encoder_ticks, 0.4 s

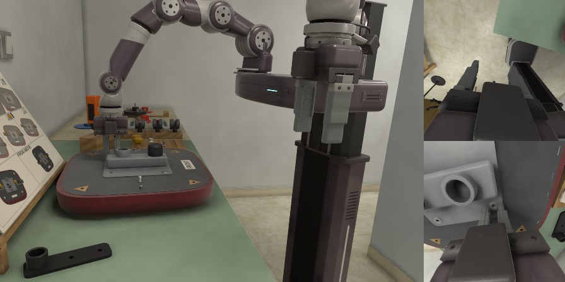R joints 0 67 8 75 0 30 -82, 535 -187 875, 0 0 -100, 99 -14 0, 18. L joints 43 11 26 112 0 31 -51, 297 407 1069, 0 0 -100, -14 -99 0, 68. Torso joints 822. Base. Camera 641 777 1156, -40 -89 -23, -91 40 4
2047,2806,2140,2905,2049,2388,1120,18,2536,2170,2346,3324,2052,2401,1464,68,822,0,0,2048

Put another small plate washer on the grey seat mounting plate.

2046,2809,2139,2903,2048,2389,1121,23,2535,2170,2346,3324,2052,2402,1465,68,822,0,0,2048
